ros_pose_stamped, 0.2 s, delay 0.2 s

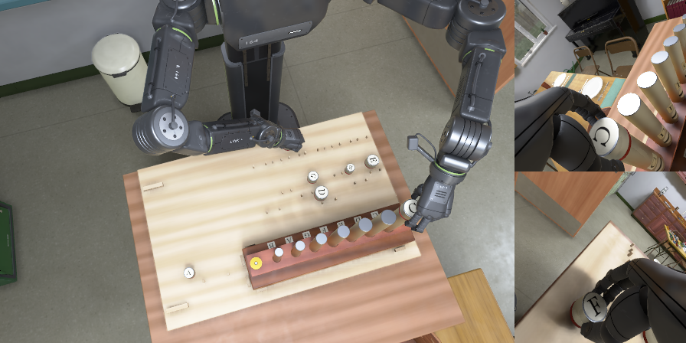R 322 -3 35, 0 0 -100, 0 100 0, 25, tips 12 19 105, 20 59 105, 5 54 105, -8 34 49, -17 34 44. L 652 156 313, -1 -2 -100, -87 50 0, 50, tips 13 -8 104, 20 -71 105, 6 -71 105, -8 -34 56, -18 -33 50. Base. Camera 753 -219 1133, -32 8 -94, 27 96 -1
right_pose: {position: {x: 0.3217, y: -0.0025, z: 0.0352}, orientation: {x: -0.001, y: -1.000, z: -0.001, w: 0.001}}
right_gripper: {position: 0.0250}
right_thumb: {thumb_x: 0.0124, thumb_y: 0.0186, thumb_z: 0.1046}
right_index: {index_x: 0.0204, index_y: 0.0588, index_z: 0.1054}
right_middle: {middle_x: 0.0046, middle_y: 0.0536, middle_z: 0.1048}
right_ring: {ring_x: -0.0077, ring_y: 0.0335, ring_z: 0.0488}
right_little: {little_x: -0.0174, little_y: 0.0338, little_z: 0.0439}
left_pose: {position: {x: 0.6525, y: 0.1558, z: 0.3126}, orientation: {x: 0.500, y: -0.866, z: 0.006, w: 0.009}}
left_gripper: {position: 0.0502}
left_thumb: {thumb_x: 0.0126, thumb_y: -0.0079, thumb_z: 0.1042}
left_index: {index_x: 0.0197, index_y: -0.0707, index_z: 0.1054}
left_middle: {middle_x: 0.0056, middle_y: -0.0706, middle_z: 0.1051}
left_ring: {ring_x: -0.0084, ring_y: -0.0339, ring_z: 0.0555}
left_little: {little_x: -0.0180, little_y: -0.0331, little_z: 0.0498}
base: {forward: 0.0000, left: 0.0000, turn_left: 0.000}

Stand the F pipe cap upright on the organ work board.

right_pose: {position: {x: 0.3471, y: -0.0018, z: 0.0921}, orientation: {x: -0.055, y: -0.998, z: 0.000, w: 0.000}}
right_gripper: {position: 0.0100}
right_thumb: {thumb_x: 0.0137, thumb_y: 0.0344, thumb_z: 0.1013}
right_index: {index_x: 0.0190, index_y: 0.0491, index_z: 0.1031}
right_middle: {middle_x: 0.0045, middle_y: 0.0476, middle_z: 0.1026}
right_ring: {ring_x: -0.0087, ring_y: 0.0345, ring_z: 0.0479}
right_little: {little_x: -0.0174, little_y: 0.0348, little_z: 0.0429}
left_pose: {position: {x: 0.6251, y: 0.1608, z: 0.3519}, orientation: {x: 0.468, y: -0.884, z: 0.006, w: 0.010}}
left_gripper: {position: 0.0506}
left_thumb: {thumb_x: 0.0125, thumb_y: -0.0080, thumb_z: 0.1043}
left_index: {index_x: 0.0196, index_y: -0.0708, index_z: 0.1054}
left_middle: {middle_x: 0.0057, middle_y: -0.0711, middle_z: 0.1051}
left_ring: {ring_x: -0.0084, ring_y: -0.0338, ring_z: 0.0549}
left_little: {little_x: -0.0179, little_y: -0.0331, little_z: 0.0501}
base: {forward: -0.0001, left: 0.0001, turn_left: 0.000}
